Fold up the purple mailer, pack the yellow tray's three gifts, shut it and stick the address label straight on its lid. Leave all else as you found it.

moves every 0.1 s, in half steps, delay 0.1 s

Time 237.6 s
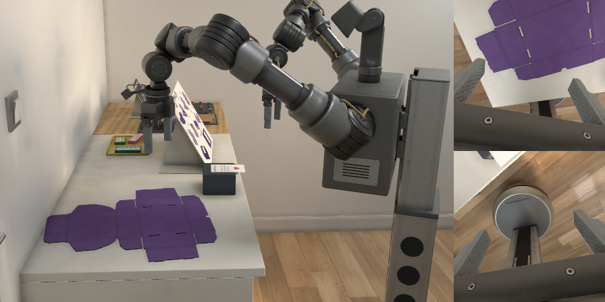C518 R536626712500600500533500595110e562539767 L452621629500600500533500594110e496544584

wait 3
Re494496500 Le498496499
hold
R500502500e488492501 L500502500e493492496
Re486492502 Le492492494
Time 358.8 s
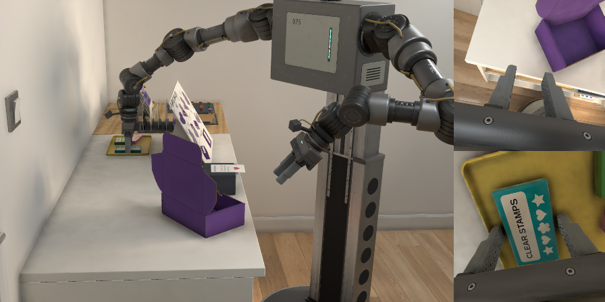C518 R399685813495600500492500600071e452577810 L533637614434575505492486599034e635586583

hold
hold
hold
hold
hold
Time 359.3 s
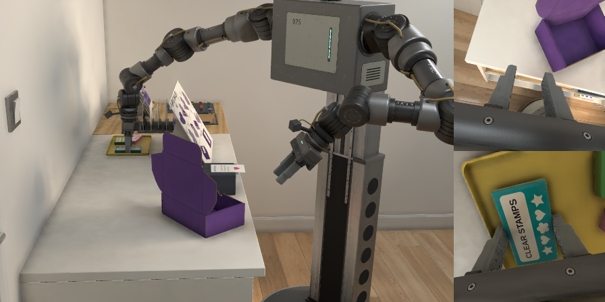C518 R399685813495600500492500600057e452577810 L533637614434575505492486599034e635586583

R502500500500500502496
hold
R500500500
R498492500
R498478498
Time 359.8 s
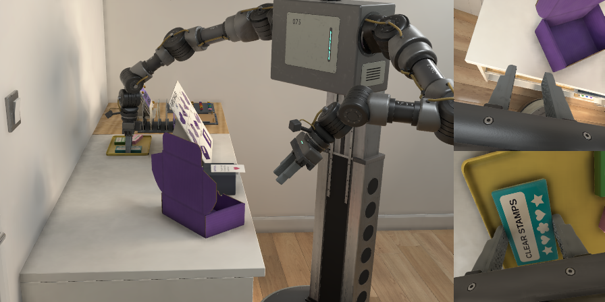C518 R399685813495600500492500600057e452576811 L533637614434575505492486599034e635586583

R497446493500498500500
R493424481500492500500
R486436451500478498500
R477464419500466498500
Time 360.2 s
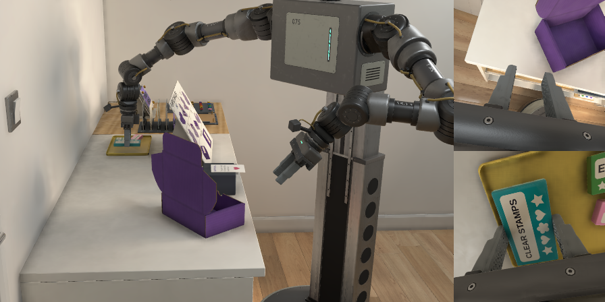C518 R398673810494600499487500599057e452568814 L533637614434575505492486599034e635586583

R475482405500462500500
R481486404500462500500
R493486408500460500500e477490458
R503486409500460500500
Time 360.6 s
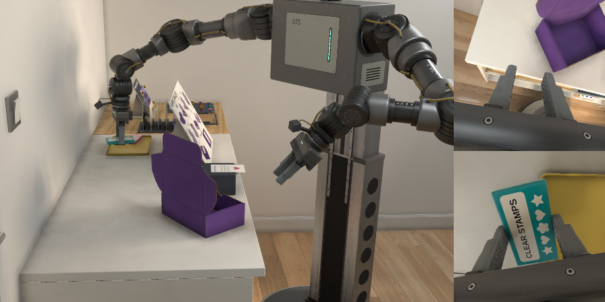C518 R393669791495600498461500592057e447567805 L532637614434575505492486599034e635586583

R508486412498460500500
R514488411498460500500
R518488412500460500500
R526490413500460500500
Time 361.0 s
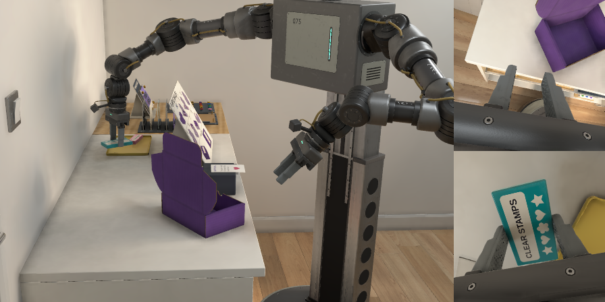C518 R395666772496600496436500577057e445566799 L533637614434575505492486599034e635586583

R534490414500460500500
R541490411500460500500
R544488414500462500500
R549490411498460498500e489492466
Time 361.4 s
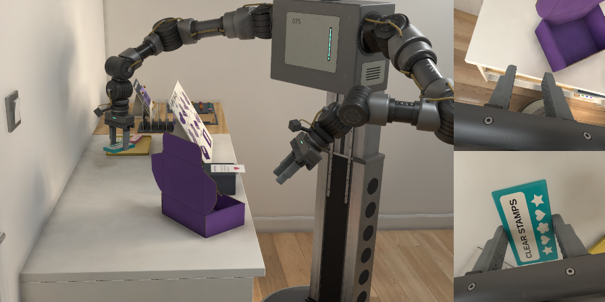C518 R404664752497600496415500553057e443565793 L533637614434575505492486599034e635586583

R557492412498460498500e488492462
R561494411500460500500
R565494413500460500500
R571494410500460500500
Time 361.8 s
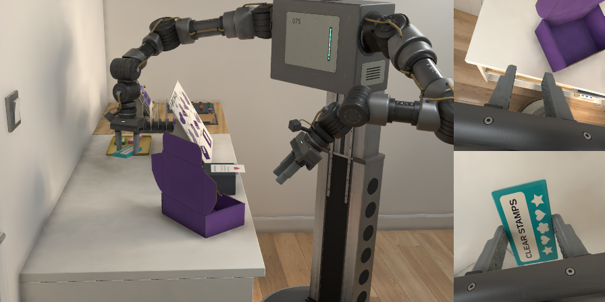C518 R416663734499600495404500526057e441564785 L533637614434575505492486599034e635586583

R573494411500462500500
R575496413500462500500e492502436
R577496413500462498500e493500428
R579496414500464498500
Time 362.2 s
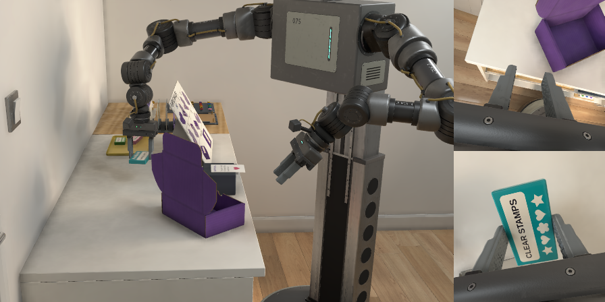C518 R431662716500600495400500499057e439565772 L533637614434575505492486599034e635586583

R579496416498466500500
R579498414498466500500
R579500416500468500500
R579500414500470500500e513502405
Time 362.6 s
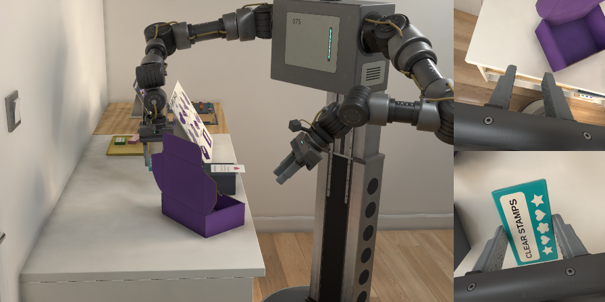C518 R448662698502600495403500475057e440567756 L533637614434575505492486599034e635586583

R577500415500470500500e520504404
R575498415500470500500e526508403
R575500415500472500500e532510402
R573500413498474500500e536502403
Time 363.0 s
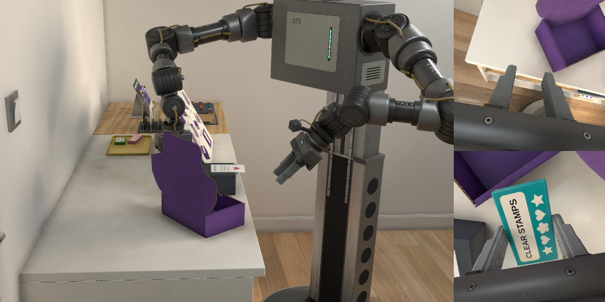C518 R461662682502600496410500457057e445568736 L533637614434575505491486599034e635586583

R572502408498474500500e544504402
R570502408500474500500
R570502406500474500500
R561502411500478500500
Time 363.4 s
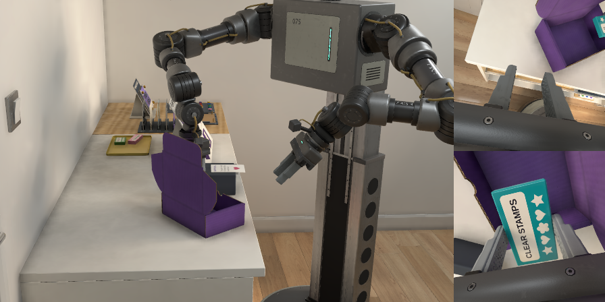C518 R476662663504600496419501441057e456569716 L533637614434575505492486599034e635586583

R540502442500486500500
hold
hold
hold
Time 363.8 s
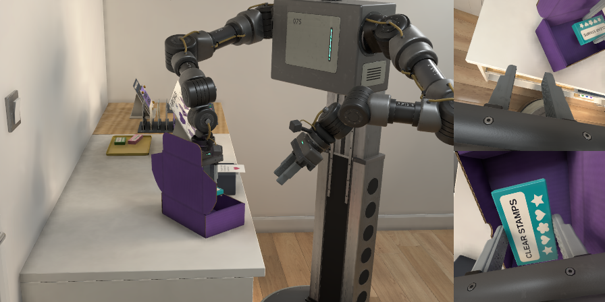C518 R483663653504600497425501434057e461570708 L533637614434575505492486599034e635586583

hold
R502536500
R502574502
R501596504
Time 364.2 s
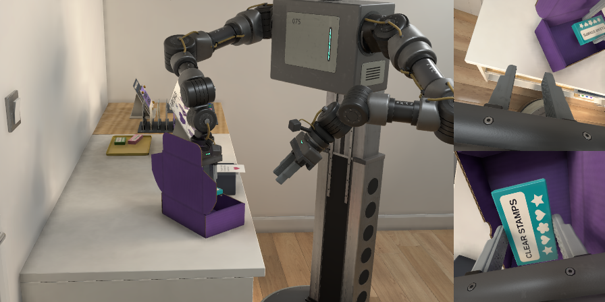C518 R483667654504600497424501434057e463574708 L533637614434575505492486599034e635586583

R497590504498502502500
R498566502
R500540500e515520494
R500516500
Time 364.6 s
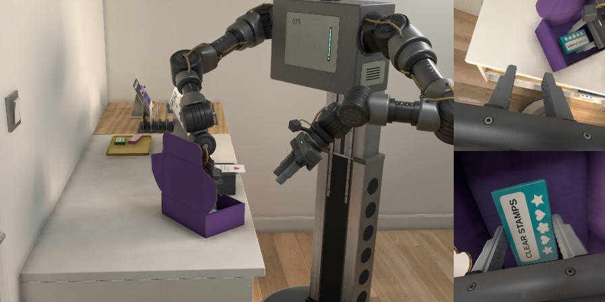C518 R483684654503600496424500435057e467583707 L533637614434575505492486599034e635586583

R502506500
hold
hold
R498500500500500500510
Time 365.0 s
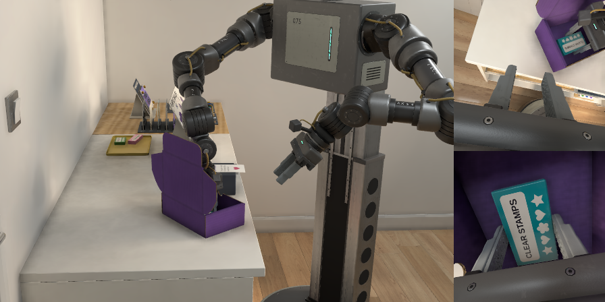C518 R483685654503600496424500435057e468583707 L533637614434575505492486599034e635586583

hold
R500500500
hold
hold
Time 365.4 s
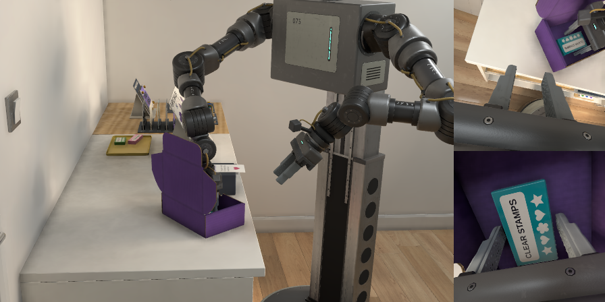C518 R483685654503600496424500435067e468583707 L533637614434575505492486599034e635586583

hold
R500498502
R500486500
R500468500
R500434500
R497406504
